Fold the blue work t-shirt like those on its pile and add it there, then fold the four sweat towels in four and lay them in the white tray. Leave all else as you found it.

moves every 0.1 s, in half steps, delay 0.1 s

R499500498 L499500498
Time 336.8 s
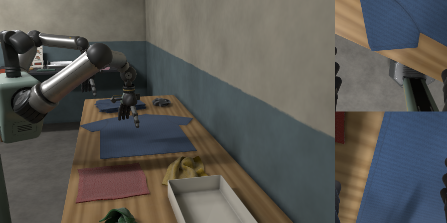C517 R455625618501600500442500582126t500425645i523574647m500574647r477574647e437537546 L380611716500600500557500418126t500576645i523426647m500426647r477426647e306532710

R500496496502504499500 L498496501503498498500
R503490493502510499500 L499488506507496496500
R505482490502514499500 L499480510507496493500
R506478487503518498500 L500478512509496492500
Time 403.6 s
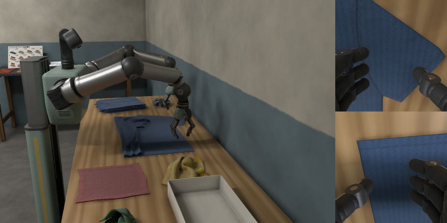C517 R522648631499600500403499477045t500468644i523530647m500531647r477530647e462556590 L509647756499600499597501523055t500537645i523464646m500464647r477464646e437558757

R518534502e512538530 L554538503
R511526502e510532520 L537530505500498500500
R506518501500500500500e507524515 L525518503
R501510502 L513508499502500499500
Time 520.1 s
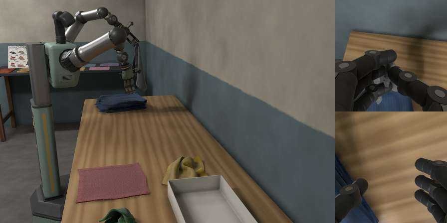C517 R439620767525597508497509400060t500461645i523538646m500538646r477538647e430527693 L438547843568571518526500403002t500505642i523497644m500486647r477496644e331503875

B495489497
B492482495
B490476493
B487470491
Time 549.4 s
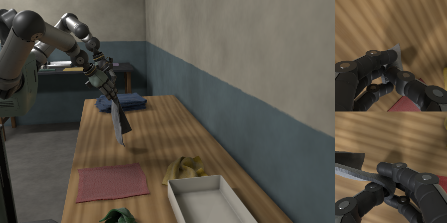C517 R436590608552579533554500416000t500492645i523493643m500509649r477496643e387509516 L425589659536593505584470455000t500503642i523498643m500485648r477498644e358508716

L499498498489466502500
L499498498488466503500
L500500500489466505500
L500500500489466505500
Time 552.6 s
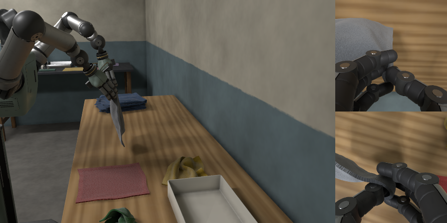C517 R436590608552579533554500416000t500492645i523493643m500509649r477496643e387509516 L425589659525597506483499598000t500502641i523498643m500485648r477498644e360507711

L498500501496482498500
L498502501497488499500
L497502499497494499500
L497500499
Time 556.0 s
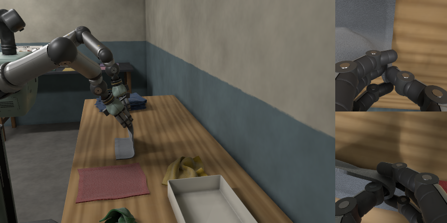C517 R454626611551582526546499411000t500492645i523493643m500509649r477496643e410531527 L442626667525597505478500598000t500502641i523498643m500484648r477498644e376527712

R538524507 L536526512
R538524507 L538524511e519516481
R537524505 L536522512
R533520503 L533520510
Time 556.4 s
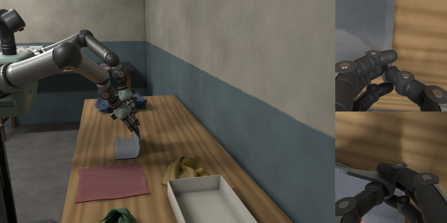C517 R462632613551582526546499411000t500492645i523493643m500509649r477496643e413536530 L450631669525597505478500598000t500502641i523498643m500484648r477498644e380531709

R527516501 L527516509
R522510500 L520512509
R514508500 L514508507
R507504500
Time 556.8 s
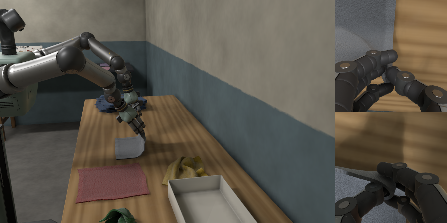C517 R468635614551582526546499411000t500492645i523493643m500509649r477496643e414539532 L456635670525597505478500598000t500502641i523498643m500484648r477498644e383535706

R503500498 L500500504502500499500
L499500503
hold
R500500496
R497502495502502499500 L494502502501498497500
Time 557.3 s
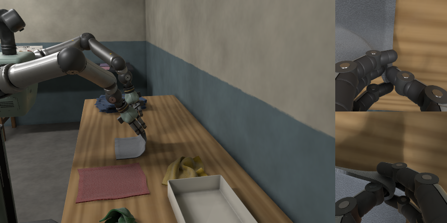C517 R469636615551582526547499411000t500492645i523493643m500509649r477496643e415540533 L457636670525597505479500598000t500502641i523498643m500484648r477498644e383535706

R490502495e500512486 L488504500502498496500
R482504495502500499500e501520483 L482508498503500493500
R478508493502500496500e500520481 L476512496503500491500
R473514491e500518486 L471514495503498491500r500501500
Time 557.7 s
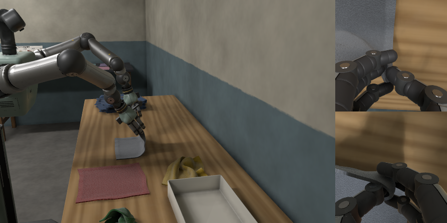C517 R467637614551582527546500411000t500492645i523493643m500509649r477496643e415542531 L455637670528596506479500598000t500502641i523498643m500484648r477498644e383535707

R468516492502502496500e500514486 L467516493502498489500e493510522
R468518492504502495500e499512487 L467520493502500489500e496524524
R468518492502500496500 L468522495502500492500i500501500e498522518
R470520494501500497500 L469524496
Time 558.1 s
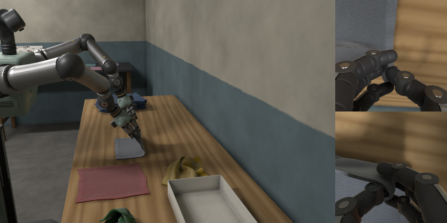C517 R461640613554579528546501411000t500492645i523493643m500509649r477496643e415545528 L449640668535593508478500598000t500502641i523498643m500484648r477498644e381538712

R470522494 L470524494t500493497
R471526492 L471524495
R471526492 L472526494
R472526494 L472528494m500515495
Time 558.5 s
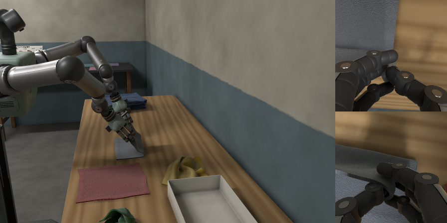C517 R455645612555579528546500411000t500492645i523493643m500509649r477496643e415548527 L443645667537593508478500598000t500502642i523499643m500484648r477498644e381540714

R472528494e501532487 L473528496
R474528493e501542483 L475528497t500493496r500501500
R474528493 L475528495
R475528495 L475530495
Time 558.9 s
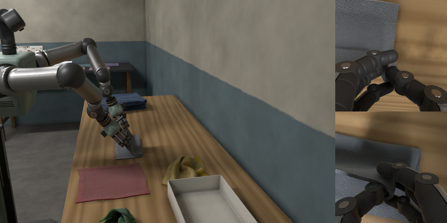C517 R449651610555579528546500411000t500492645i523493643m500509649r477496643e416554525 L438652666537593508478500598000t500502642i523499643m500484648r477498644e382544714

R476528496 L479530497i500501500
R481524496 L482528498
R482522495 L484522498
R488516496 L489516498
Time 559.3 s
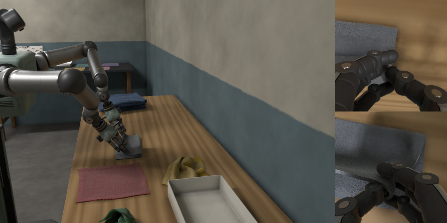C517 R444657609555579528546500411000t500492645i523493643m500509649r477496643e416559525 L434658665537593508478500598000t500502642i523499643m500484648r477499644e383548714

R492510498 L492512498
R494506499 L496508500
hold
L498500501
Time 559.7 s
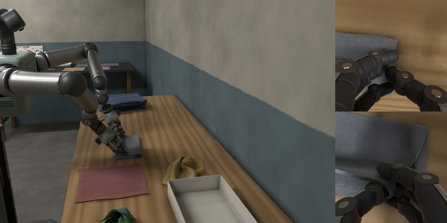C517 R443660609555579528546500411000t500492645i523493643m500509649r477496643e416561525 L432661664537593508478500598000t500502642i523500643m500484648r477499644e384550714

hold
hold
R497498499t500510494i500505501m500490495r500504501 L496500500t500498499i500497501m500512496r500497501
R494498499t500506497i500508502m500493496r500506502 Lt500504501i500494502m500510497r500495502
R492500498t500499500i500515504m500499498r500512503 L493500500t500512503i500488503m500504498r500489503
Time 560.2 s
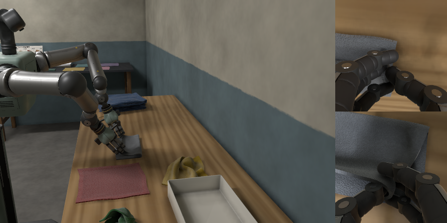C517 R443660609555579528546500411000t500492645i523495643m500509649r477497644e416561525 L432661664537593508478500598001t500502642i523498644m500484648r477498644e384550714

R491500497t500501500i500510503m500497498r500508502 L492500498t500508503i500493502m500507498r500493502
R491498497t500498500i500509502m500499498r500508502 L492500498t500511502i500493501m500503498r500493501
R490498499t500500499i500503500m500497497r500503500 L489498498t500505501i500497500m500503498r500497500e501492494
R489496498t500496499i500505500m500501498r500505500 L488496496t500506500i500495500m500498499r500495500
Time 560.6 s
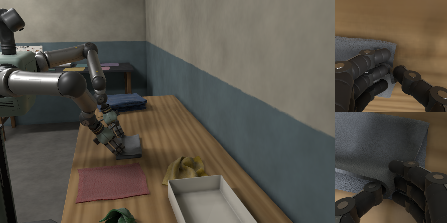C517 R441660608555579528546500411002t500490646i523507647m500510647r477507647e416561525 L430661664537593508478500598007t500513645i523489646m500488647r477489646e384550714

R486494497t500499499i500502500m500499498r500501500 L488494496t500501500i500498500m500498500r500498500
R484492498t500495499i500505500m500503499r500504500 L485492495t500504500i500495501m500495501r500495501
R484488498t500498500i500502500m500502500r500502500 L483490496t500501500i500498501m500497501r500498501
R483480496t500495500i500505500m500505501r500505500 L483480496t500505500i500495500m500494500r500495500
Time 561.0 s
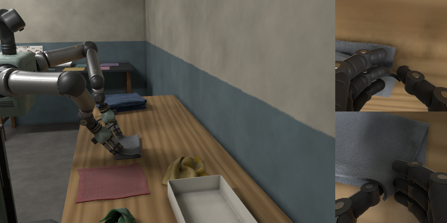C517 R438659608555579528546500411006t500487645i523511646m500511645r477511646e416560524 L428659663537593508478500598013t500517645i523485646m500486646r477485647e383548714

R483470496t500498500i500503500m500503501r500503500 L483470496t500501500i500499500m500498500r500499500
R486460497t500495500i500506500m500506501r500506500 L485460495t500504500i500496500m500496500r500496500
R488454500t500498500i500502500m500502500r500502500 L487454499t500501500i500499500m500499500r500499500
R493464504498502504500t500496500i500505500m500505500r500505500 L490460507503506501500t500505500i500495500m500496500r500495500
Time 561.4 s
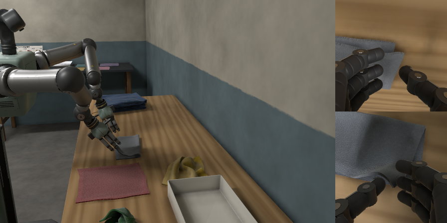C517 R435651607555579528546500411015t500483645i523516646m500516646r477515646e415556524 L425652663537592508478500598020t500520645i523482647m500482647r477482647e382544715

R497476509497504509500t500493500i500507500m500507500r500507500 L486472516507514503500t500507500i500493500m500493500r500493500
R500478514494506513500t500490500i500510500m500510500r500510500 L481470526508522505500t500510500i500490500m500490500r500490500
R501472521494506516500t500488500i500511500m500511500r500511500 L477462534510526505500t500511500i500489500m500489500r500489500e462464534
R502472525493508519500t500488500i500511500m500511500r500511500 L473460539510530505500t500512500i500488500m500488500r500488500e457464533
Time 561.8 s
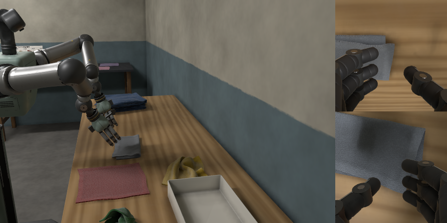C517 R435645609549583524543501410030t500476645i523524646m500523646r477523646e416549528 L422644667536593508490495599035t500527645i523474647m500474647r477474647e377538719

R503474527491508520500t500488500i500512500m500512500r500512500 L471462540510530505500t500513500i500488500m500488500r500488500
R506480527491508520500t500488500i500512500m500512500r500512500 L472464542510530505500t500513500i500488500m500488500r500488500
R507486529493508519500t500487500i500512500m500512500r500512500 L472466545510530505500t500513500i500488500m500488500r500488500e448494548
R508490531493508519500t500487500i500512500m500512500r500512500 L471468547510530505500t500510500i500491500m500490500r500491500e444506553
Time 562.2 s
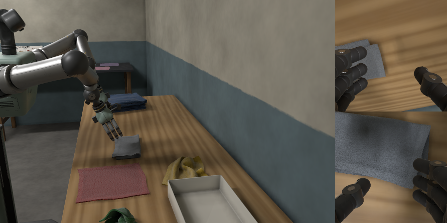C517 R436640615538591517537502407057t500462645i523537647m500537647r477537647e417543537 L416636676535594508514487598063t500541645i523460647m500460647r477460647e367531727

R511494531493510519500t500490500i500509500m500509500r500509500 L469470548512530504500i500494500m500494500e443506549
R513498535492510517500 L469472551512530504500e438502545
R514500536494510516500 L470472553511530502500e431502545
R519500540494510516500 L469474558511532502500e426506543
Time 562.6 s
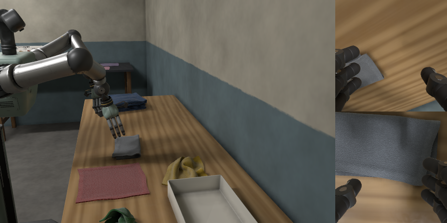C517 R438639622526596509530501404078t500452645i523547647m500547647r477547647e418542547 L409629688534594508536479591078t500548645i523452647m500453647r477453647e353532738

R522500541494510516500 L470478557511530502500
R517500534494508513500 L475484550509524503500
R514500525497506509500 L481488536507518503500
R508500512499504506500 L489492517
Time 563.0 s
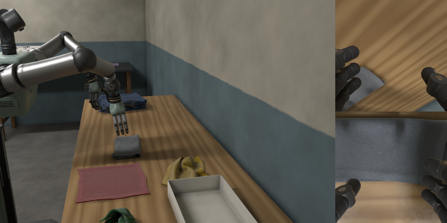C517 R442639631515599504523500403079t500451645i523548647m500548647r477548647e419543559 L404625699533594508554474580078t500549645i523452647m500452647r477453647e337535747

hold
hold
hold
hold
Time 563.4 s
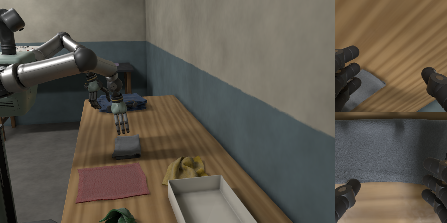C517 R443639632513599503522500402079t500451645i523548647m500548647r477548647e419544562 L403624701533594508556474579078t500549645i523452647m500452647r477453647e334536749

L499500498
R498500497 L501500497
hold
hold
R499500498
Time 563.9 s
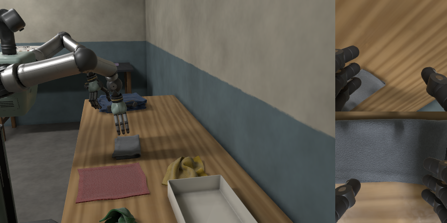C517 R443639631514599503522500402079t500451645i523548647m500548647r477548647e419544562 L403624701533594508556474579078t500549645i523452647m500452647r477453647e335536749

hold
R502504499
R507510503499500503500
R512518507497500507500
R517524511495500508500
R520532513497500509500
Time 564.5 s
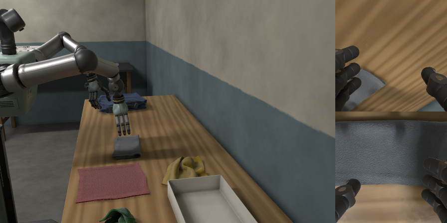C517 R445642632511599502522500402079t500451645i523548647m500548647r477548647e419545564 L403624701533594508556474579078t500549645i523452647m500452647r477453647e335536749

R520542513496500512500
R517548508496500512500
R510550505498500508500
R506548501498500504500
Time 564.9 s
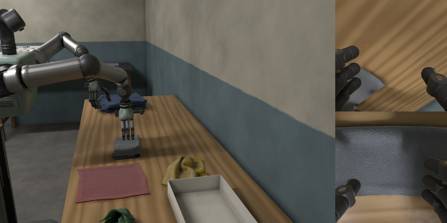C517 R449650635502600499522498402079t500451645i523548647m500548647r477548647e419552573 L403624701533594508556474579078t500549645i523452647m500452647r477453647e335536749

R502542499
R499534498
R499526498
R497516499
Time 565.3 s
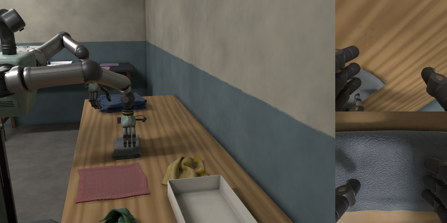C517 R450659635500600498522497402079t500451645i523548647m500548647r477548647e419558577 L403624701533594508556474579078t500549645i523452647m500452647r477453647e335536749

R499506498
hold
R499500498
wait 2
R499504498
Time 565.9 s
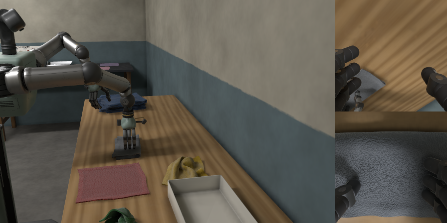C517 R450662635501600498522498402079t500451645i523548647m500548647r477548647e419559577 L403624701533594508556474579078t500549645i523452647m500452647r477453647e335536749

R499506498
R499508498
R497508499
R497508499
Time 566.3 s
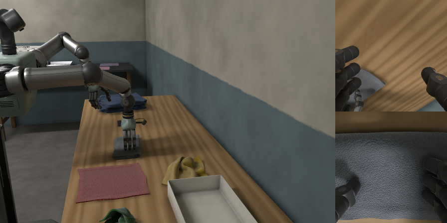C517 R450663635501600498522498402079t500451645i523548647m500548647r477548647e419560577 L403624701533594508556474579078t500549645i523452647m500452647r477453647e335536749

R499506498
R498506497t500499500
hold
R498506497
hold
R499508498t500499500
hold
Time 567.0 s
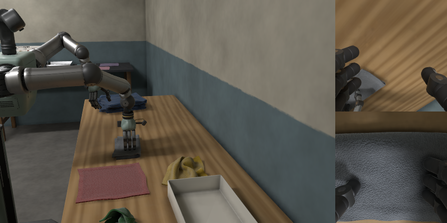C517 R450664635501600498522498402079t500451645i523548647m500548647r477548646e419561577 L403624701533594508556474579078t500549645i523452647m500452647r477453647e335536749

hold
Rt500501500i500498500m500498500r500498500
R498506497t500503500
Rt500511500i500494500m500494500r500494500
Rt500518499i500491500m500491500r500491500
Rt500518499i500490500m500490500r500490500 L499500498
